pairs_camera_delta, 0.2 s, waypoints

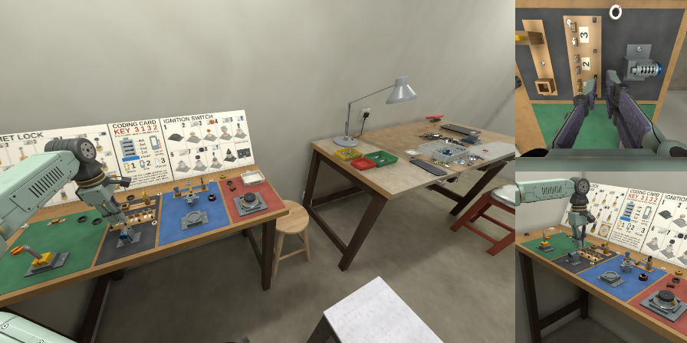R -471 151 581, 2 82 57, 37 52 -77, 14. Base. Camera 514, 0 -83 -56

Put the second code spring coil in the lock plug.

position x=-9 y=+15 z=+19 rotation rx=-0.1 ry=-0.3 rz=+0.7 | base forward=+0 left=+0 turn_left=+0.0
